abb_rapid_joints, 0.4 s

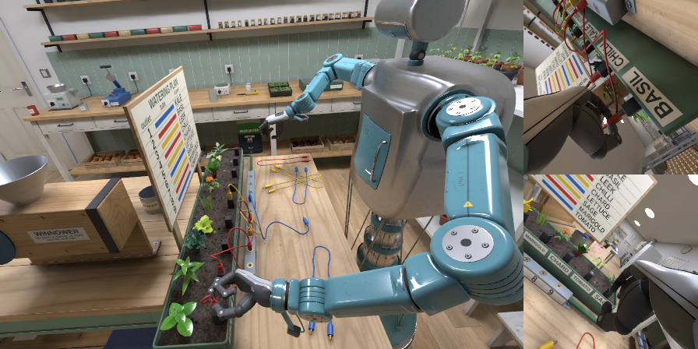R joints 104 85 -127 135 7 -49 89, 444 -332 175, 36 0 -93, 93 0 36, 12, tips 17 28 106, 18 66 108, 6 44 74. L joints 63 63 -99 81 -83 -39 82, 614 419 146, 91 41 -6, -41 91 -7, 0, tips 18 -36 105, 19 -57 108, 7 -45 63. Torso joints 379. Base. Camera 479 717 652, 1 -84 -54, -100 3 -7
T_ROB_R: MoveAbsJ [104.0,84.7,-126.5,135.1,6.7,-49.4,88.6], vmax, fine, tool0;
T_ROB_R: g_MoveTo 12.1;
T_ROB_R: Set_thumb [17.4,27.6,106.5];
T_ROB_R: Set_index [17.7,65.9,108.0];
T_ROB_R: Set_middle [6.2,43.6,74.2];
T_ROB_L: MoveAbsJ [63.4,62.8,-99.2,81.4,-83.5,-39.2,81.6], vmax, fine, tool0;
T_ROB_L: g_MoveTo 0.4;
T_ROB_L: Set_thumb [17.6,-35.7,105.3];
T_ROB_L: Set_index [18.9,-56.9,108.0];
T_ROB_L: Set_middle [6.7,-45.3,63.0];
Set_torso [379.2];
Set_base [0.0,0.0,0.0];

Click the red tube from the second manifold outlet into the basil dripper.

T_ROB_R: MoveAbsJ [104.0,84.3,-126.5,135.0,6.8,-49.5,88.7], vmax, fine, tool0;
T_ROB_R: g_MoveTo 12.4;
T_ROB_R: Set_thumb [17.0,26.8,107.0];
T_ROB_R: Set_index [17.6,66.0,108.1];
T_ROB_R: Set_middle [6.2,43.6,74.3];
T_ROB_L: MoveAbsJ [62.2,61.3,-99.4,79.2,-84.4,-39.8,83.0], vmax, fine, tool0;
T_ROB_L: g_MoveTo 0.0;
T_ROB_L: Set_thumb [22.1,-58.8,91.2];
T_ROB_L: Set_index [23.8,-33.0,89.1];
T_ROB_L: Set_middle [6.7,-45.4,63.1];
Set_base [0.1,0.0,0.0];
